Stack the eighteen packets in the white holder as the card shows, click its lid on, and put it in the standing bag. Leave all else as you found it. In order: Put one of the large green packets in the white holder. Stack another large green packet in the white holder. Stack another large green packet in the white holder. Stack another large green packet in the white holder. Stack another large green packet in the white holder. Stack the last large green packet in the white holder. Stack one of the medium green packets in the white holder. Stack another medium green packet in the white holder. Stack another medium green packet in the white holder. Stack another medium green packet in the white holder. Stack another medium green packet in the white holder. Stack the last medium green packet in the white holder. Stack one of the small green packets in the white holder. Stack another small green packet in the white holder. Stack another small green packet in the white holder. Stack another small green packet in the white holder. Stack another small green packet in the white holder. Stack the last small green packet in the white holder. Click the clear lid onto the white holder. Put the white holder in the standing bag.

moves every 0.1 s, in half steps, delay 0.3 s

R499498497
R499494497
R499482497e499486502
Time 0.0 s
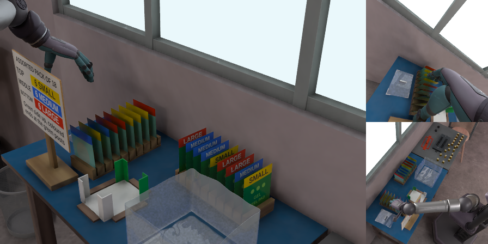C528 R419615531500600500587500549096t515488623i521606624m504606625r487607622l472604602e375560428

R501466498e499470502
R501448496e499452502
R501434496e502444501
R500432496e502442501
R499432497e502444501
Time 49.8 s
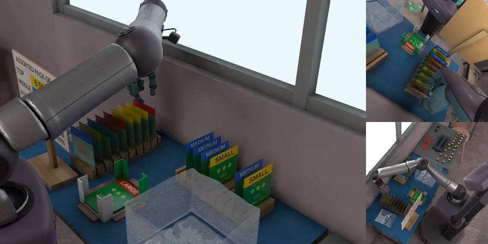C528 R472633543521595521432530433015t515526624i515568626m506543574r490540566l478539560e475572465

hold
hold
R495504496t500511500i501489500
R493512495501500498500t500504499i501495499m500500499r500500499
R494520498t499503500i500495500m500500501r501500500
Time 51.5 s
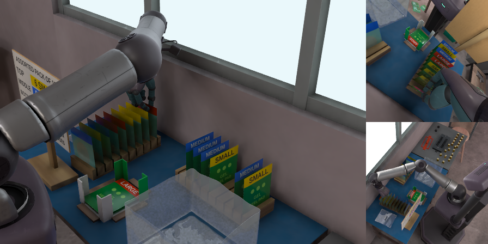C528 R472642544522595522434531431000t515537623i516553625m506543571r490540563l479539557e474576467

Rm500500497r500501497l500500498
R499496497t500505499m500500497l500501498
R499486497
R499468497
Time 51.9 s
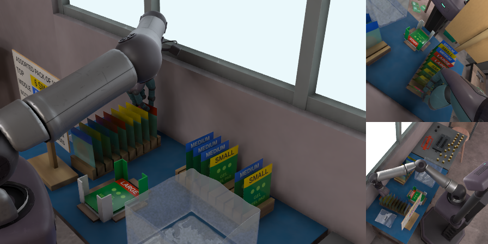C528 R472642544522595522434531431000t515537623i517553624m507544568r490540560l479540554e474576467

R499440497m500501499r500501499
R502418490e493472495
R522408470500508500500
R546412447498518499500
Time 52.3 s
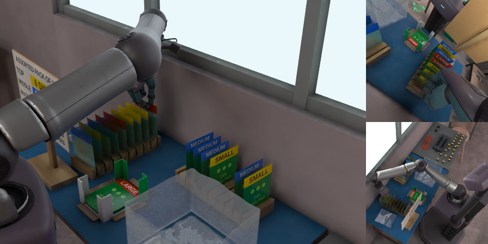C528 R472639544522595522434531431000t515537624i517553624m507544565r490541558l479541553e474575467

R563428430496530499500r499501499
R564444424494540498500t501504499
R540464436495546496500
R514480452493550495500
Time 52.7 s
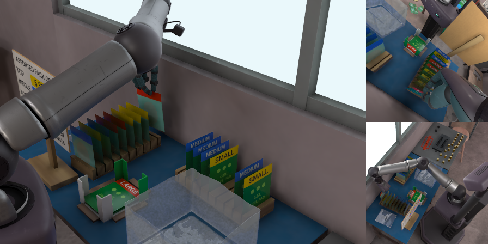C528 R476626540523595521431531434000t515537623i517553624m507545565r490542558l479541552e474570464

R494490466493550495500
R485494473493552497500e511488472
R482496474495552496500e513488473
R482496474494552498500
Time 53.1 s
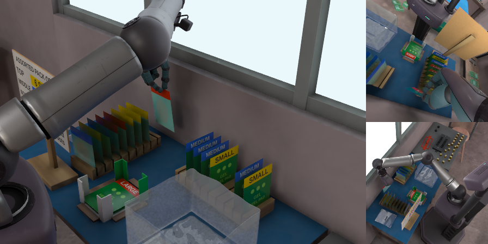C528 R483620530529595511418531452000t515538624i517553624m507545565r490542557l478541552e479564454

R482494474495552496500
R481494476494552498500
R481494476495552496500
R481496476495552496500
